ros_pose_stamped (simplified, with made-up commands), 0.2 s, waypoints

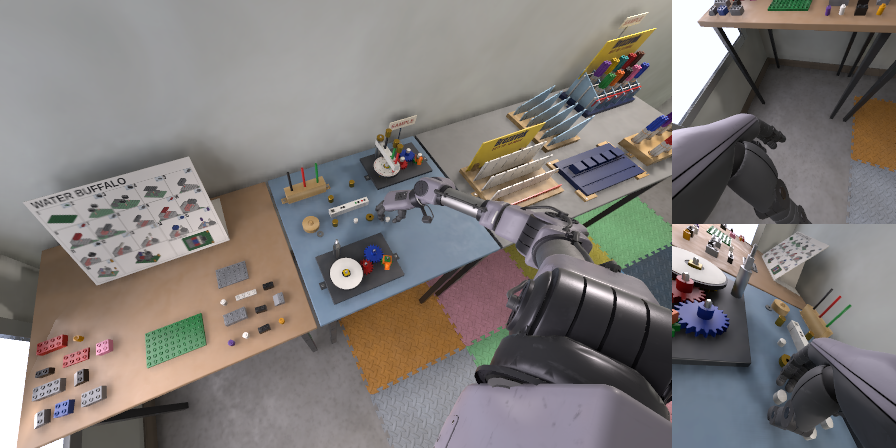R 357 -571 15, 5 2 -100, 93 38 5, 28, tips 16 26 125, 22 68 125, 5 68 125, -11 40 66, -27 38 59. L 77 287 52, -41 -34 -84, -86 -17 49, 96, tips 15 12 123, 26 -105 124, 5 -106 125, -16 -106 122, -40 -102 103. Base. Head -53 60. Camera 200 -53 856, 30 -40 -87, -80 -60 0
right_pose: {position: {x: 0.3569, y: -0.5707, z: 0.0152}, orientation: {x: 0.558, y: 0.829, z: 0.022, w: 0.016}}
right_gripper: {position: 0.0277}
right_thumb: {thumb_x: 0.0160, thumb_y: 0.0257, thumb_z: 0.1246}
right_index: {index_x: 0.0224, index_y: 0.0684, index_z: 0.1253}
right_middle: {middle_x: 0.0050, middle_y: 0.0683, middle_z: 0.1249}
right_ring: {ring_x: -0.0113, ring_y: 0.0401, ring_z: 0.0658}
right_little: {little_x: -0.0271, little_y: 0.0379, little_z: 0.0595}
left_pose: {position: {x: 0.0767, y: 0.2870, z: 0.0516}, orientation: {x: 0.762, y: -0.584, z: -0.061, w: 0.273}}
left_gripper: {position: 0.0960}
left_thumb: {thumb_x: 0.0150, thumb_y: 0.0120, thumb_z: 0.1231}
left_index: {index_x: 0.0259, index_y: -0.1054, index_z: 0.1244}
left_middle: {middle_x: 0.0050, middle_y: -0.1062, middle_z: 0.1253}
left_ring: {ring_x: -0.0161, ring_y: -0.1063, ring_z: 0.1217}
left_little: {little_x: -0.0397, little_y: -0.1020, little_z: 0.1032}
base: {forward: 0.0000, left: 0.0000, turn_left: 0.000}
head: {pan: -0.922, tilt: 1.048}

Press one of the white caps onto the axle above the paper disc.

right_pose: {position: {x: 0.3562, y: -0.5698, z: 0.0121}, orientation: {x: 0.558, y: 0.829, z: 0.023, w: 0.017}}
right_gripper: {position: 0.0254}
right_thumb: {thumb_x: 0.0148, thumb_y: 0.0277, thumb_z: 0.1246}
right_index: {index_x: 0.0224, index_y: 0.0674, index_z: 0.1253}
right_middle: {middle_x: 0.0050, middle_y: 0.0683, middle_z: 0.1259}
right_ring: {ring_x: -0.0113, ring_y: 0.0400, ring_z: 0.0656}
right_little: {little_x: -0.0269, little_y: 0.0380, little_z: 0.0595}
left_pose: {position: {x: 0.0765, y: 0.2877, z: 0.0518}, orientation: {x: 0.762, y: -0.584, z: -0.062, w: 0.273}}
base: {forward: 0.0000, left: -0.0001, turn_left: 0.000}
